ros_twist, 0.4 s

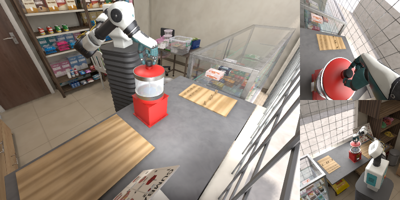R 463 -472 338, 2 -2 -100, 92 40 1, 20, tips 17 22 124, 15 68 126, 7 45 70, -10 42 62, -22 41 56. Base. Camera 744 -1013 584, -37 70 -61, 89 45 -3

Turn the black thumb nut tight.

twist: {linear: {x: -0.001, y: 0.000, z: 0.000}, angular: {x: 0.00, y: 0.00, z: 0.00}}
gripper: {position: 0.011}
thumb: {thumb_x: -0.053, thumb_y: 0.022, thumb_z: -0.002}
index: {index_x: 0.045, index_y: -0.017, index_z: -0.002}
middle: {middle_x: 0.000, middle_y: 0.000, middle_z: 0.000}
ring: {ring_x: 0.000, ring_y: 0.000, ring_z: 0.000}
little: {little_x: 0.000, little_y: 0.000, little_z: 0.000}
cmd_vel: {linear: {x: 0.000, y: 0.000}, angular: {z: 0.000}}
